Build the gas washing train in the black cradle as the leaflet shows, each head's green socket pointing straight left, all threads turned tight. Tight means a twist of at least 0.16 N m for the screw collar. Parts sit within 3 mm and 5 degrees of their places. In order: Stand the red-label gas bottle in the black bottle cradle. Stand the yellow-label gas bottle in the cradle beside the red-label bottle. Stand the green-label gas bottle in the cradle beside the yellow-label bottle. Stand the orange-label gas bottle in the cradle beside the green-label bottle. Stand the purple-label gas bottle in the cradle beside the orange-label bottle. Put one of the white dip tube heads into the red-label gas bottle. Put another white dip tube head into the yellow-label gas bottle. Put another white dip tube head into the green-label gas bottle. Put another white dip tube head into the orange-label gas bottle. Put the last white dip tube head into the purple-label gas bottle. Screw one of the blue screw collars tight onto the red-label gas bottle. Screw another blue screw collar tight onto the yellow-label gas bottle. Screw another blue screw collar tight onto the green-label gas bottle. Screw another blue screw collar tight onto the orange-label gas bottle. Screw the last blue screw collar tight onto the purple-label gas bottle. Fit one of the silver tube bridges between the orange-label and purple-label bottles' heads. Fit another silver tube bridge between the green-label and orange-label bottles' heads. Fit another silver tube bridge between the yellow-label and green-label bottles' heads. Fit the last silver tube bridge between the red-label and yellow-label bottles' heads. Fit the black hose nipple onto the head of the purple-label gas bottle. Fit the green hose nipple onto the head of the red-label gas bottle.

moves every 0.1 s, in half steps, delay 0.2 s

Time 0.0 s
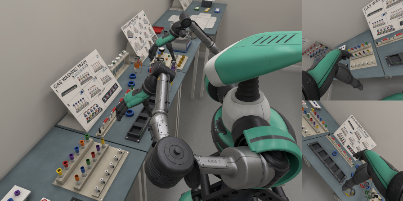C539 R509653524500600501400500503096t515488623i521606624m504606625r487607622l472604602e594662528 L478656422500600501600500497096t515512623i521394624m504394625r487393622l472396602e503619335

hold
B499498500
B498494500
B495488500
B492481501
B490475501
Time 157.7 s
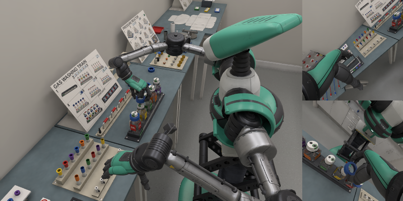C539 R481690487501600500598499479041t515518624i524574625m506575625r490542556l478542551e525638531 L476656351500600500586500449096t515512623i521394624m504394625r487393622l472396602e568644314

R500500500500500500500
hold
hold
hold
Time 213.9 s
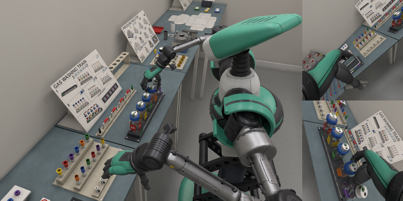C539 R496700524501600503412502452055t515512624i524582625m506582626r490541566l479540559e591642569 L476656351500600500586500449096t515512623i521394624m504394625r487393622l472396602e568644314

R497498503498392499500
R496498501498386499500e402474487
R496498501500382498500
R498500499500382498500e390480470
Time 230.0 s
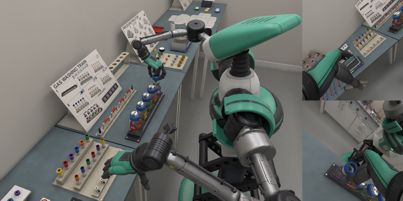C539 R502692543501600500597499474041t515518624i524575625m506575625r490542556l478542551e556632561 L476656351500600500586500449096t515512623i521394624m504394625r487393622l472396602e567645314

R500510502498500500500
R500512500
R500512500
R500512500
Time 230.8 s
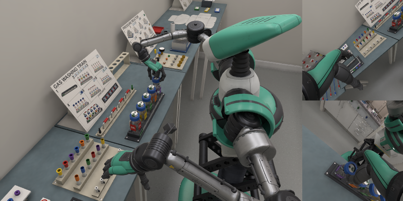C539 R502696543500600499597500474041t515518624i524575625m506575625r490542556l478542551e556634561 L476656351500600500586500449096t515512623i521394624m504394625r487393622l472396602e567645314

R500512500
R500510500
R500510500
R500508500
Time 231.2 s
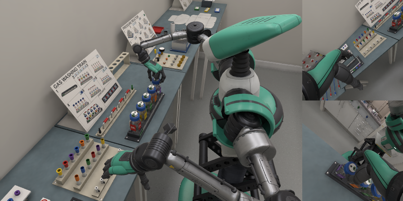C539 R502699543500600499597500474041t515518624i524575625m506575625r490542556l478542551e555635561 L476656351500600500586500449096t515512623i521394624m504394625r487393622l472396602e567645314

R500500500
hold
hold
hold
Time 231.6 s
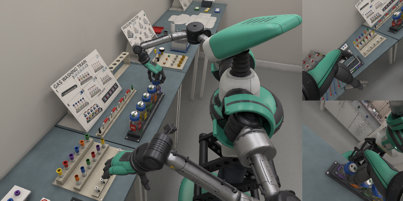C539 R502699543500600499597500475041t515518624i524575625m506575625r490542556l478542551e555635561 L476656351500600500586500449096t515512623i521394624m504394625r487393622l472396602e567645314

hold
hold
R500500500500544500500
R500500502500588500500t502528493i498485498m500486496r500501500
R501500504498614499500t502530491i498484497m500485495e556512525
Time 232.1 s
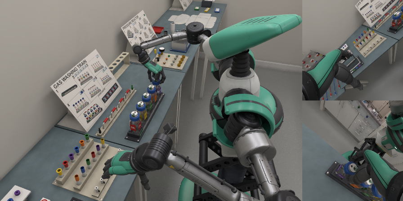C539 R502699543499600499594500466041t515518624i524575625m506575625r490542556l478542551e556635561 L476656351500600500586500449096t515512623i521394624m504394625r487393622l472396602e567645314

R501500504498616499500t502531491
R500500502498616499500
R502502500500616498500
R502500501500616498500
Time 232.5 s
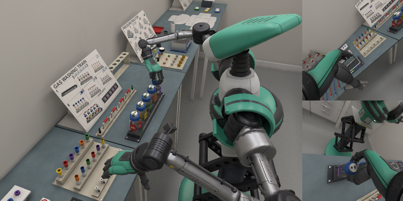C539 R502699543500600499543499410041t515519624i524575625m506575625r490543556l478542551e569638566 L476656351500600500586500449096t515512623i521394624m504394625r487393622l472396602e567645314

R502500501500616500500
R502500501498616500500
R502500501498616500500
R502500500498614500500
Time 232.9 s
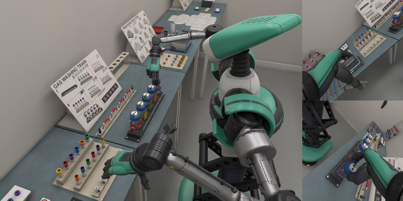C539 R502699543500600499465499406041t514519624i524575625m506575625r490543556l478542551e589643569 L476656351500600500586500449096t515512623i521394624m504394625r487393622l472396602e567645314

R502502500500612500500e583526486
R500502500500606498500
R500502498500600498500e542518488
R500500498500598500500t504530491
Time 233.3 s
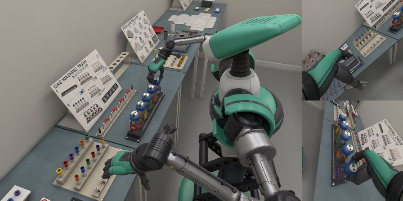C539 R502699542500600499410500456041t514519624i524575625m506575625r490543556l478542551e606647567 L476657351500600500586500449096t515512623i521394624m504394625r487393622l472396602e567645314

R502500500500600500500
R500500500500602498500
R498500499500608498500
R497500497500612498500
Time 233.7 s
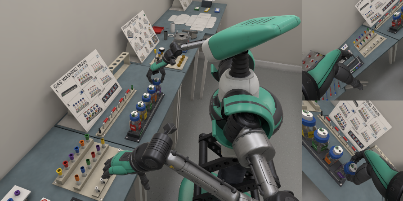C539 R503699542500600498403500522041t515519624i524575625m506575625r490543556l478542551e607647567 L476656351500600500586500449096t515512623i521394624m504394625r487393622l472396602e567645314

R497502497500616498500e388468513
R500502498501616498500e372458507
R500502498501616498500
R500502500501616496500
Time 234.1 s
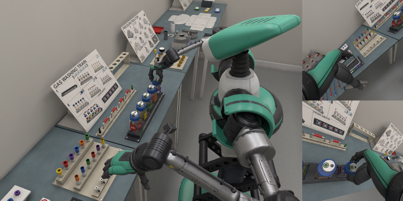C539 R502700542499600497447501585041t515519624i524575625m506575625r490543556l478542551e587642569 L476656351500600500586500449096t515512623i521394624m504394625r487393622l472396602e567644314

R500502498499616496500
R500502500499616496500e405486472
R500502498497616497500e419482471
R500502498497602497500t502521495i498489498m500490497e438472472
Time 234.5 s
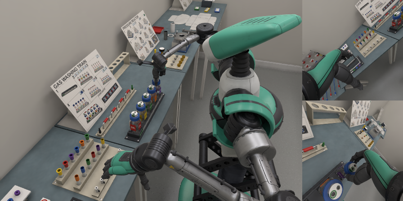C539 R502700542498600499523501597041t515519624i524575625m506575625r490543556l478542551e566638565 L476656351500600500586500449096t515512623i521394624m504394625r487393622l472396602e567645314

R498500499497562497500t500505500i500497500m500498500
R500500500497524497500t500499500i500501500m500501500
R502502500t500499500i500501500m500501500
Rt501499500i500502500m500502500
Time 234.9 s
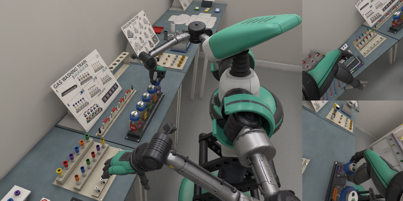C539 R502700542499600499565501576043t515517624i524576626m506576625r490543556l478542551e557634562 L476656351500600500586500449096t515512623i521394624m504394625r487393622l472396602e567645314

Rt501498500i500503500m500502500
R500500498500500500500t500493500i500507500m500507500r500499502l500499501
Rt500494500i499506500m500506500r500499504l501497503
Rt500497500i499502500m500503500l501498505
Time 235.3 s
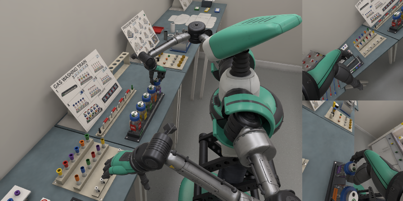C539 R502700542500600499565501576050t515515624i524580626m506579625r490542556l478541551e557634562 L476656351500600500586500449096t515512623i521394624m504394625r487393622l472396602e567645314

Rr500499506
Rl500500502
Rr500499505l500501503
hold
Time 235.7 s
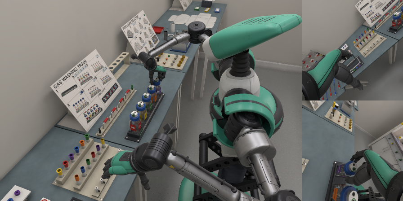C539 R502700542500600499565501576056t515511624i524582626m506582625r490541563l479539556e557634562 L476656351500600500586500449096t515512623i521394624m504394625r487393622l472396602e567645314

Rl500500503
hold
hold
R500500502500468500500e514490505
R500500502500426502500
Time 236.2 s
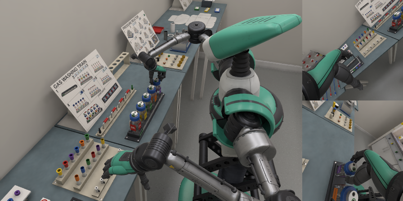C539 R502700542500600499565501576056t515511624i524582626m506582625r490540566l478539559e557634562 L476656351500600500586500449096t515512623i521394624m504394625r487393622l472396602e567645314

R502498500500394502500
R504500499500386502500
R502498500500386502500
R502498500500386502500
